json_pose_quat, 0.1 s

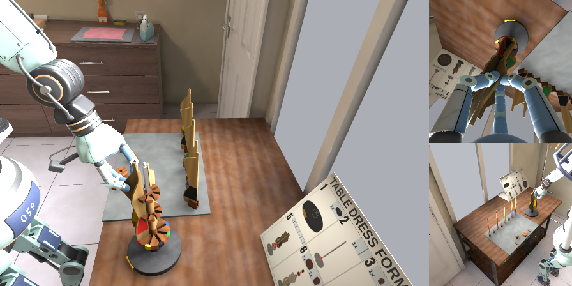R 399 -77 262, 39 -12 -91, 1 99 -13, 0, tips 0 -10 146, 1 6 143, -8 4 146. Base. Camera 554 -508 717, 8 79 -61, 100 -4 7
{"arm": {"position": [0.399, -0.077, 0.262], "rotation": [0.200, -0.010, 0.978, -0.065], "gripper": 0.000, "thumb": [0.000, -0.010, 0.146], "index": [0.001, 0.006, 0.143], "middle": [-0.008, 0.004, 0.146]}, "base": [0.000, 0.000, 0.000]}

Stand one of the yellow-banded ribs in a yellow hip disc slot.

{"arm": {"position": [0.399, -0.077, 0.255], "gripper": 0.012, "thumb": [0.001, 0.009, 0.135], "index": [-0.014, -0.008, 0.129], "middle": [0.016, -0.009, 0.128]}}
